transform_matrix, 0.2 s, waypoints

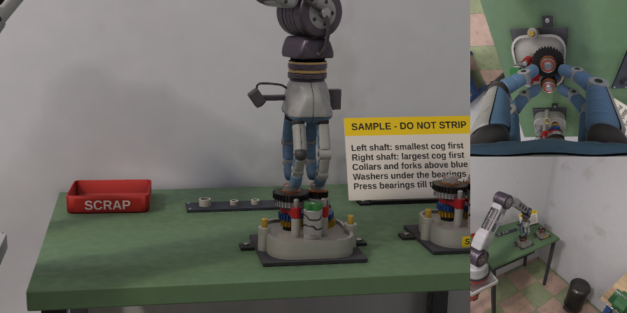R 856 184 118, 0 0 -100, 1 100 0, 28, tips 19 -22 147, 18 22 147, -18 23 147, -18 -22 147. Camera 581 -983 406, 14 97 -21, 99 -14 0
matrix: -1.000 0.006 -0.002 0.856 0.006 1.000 0.002 0.184 0.002 0.002 -1.000 0.118; gripper: 0.028; thumb: 0.019 -0.022 0.147; index: 0.018 0.022 0.147; middle: -0.018 0.023 0.147; ring: -0.018 -0.022 0.147

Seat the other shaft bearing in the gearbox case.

matrix: -1.000 0.006 -0.002 0.856 0.006 1.000 0.002 0.184 0.002 0.002 -1.000 0.112; gripper: 0.029; index: 0.018 0.023 0.147; ring: -0.018 -0.023 0.147
